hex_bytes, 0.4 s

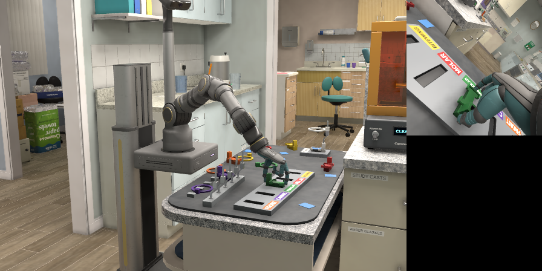R 235 438 1434, 2 100 1, 87 -2 -49, 39, tips 12 4 105, 13 73 105, 5 37 53. Base. Camera 481, 0 19 98, 100 1 0

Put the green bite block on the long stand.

81480580D800800800B56800800800800800800800800800800800800
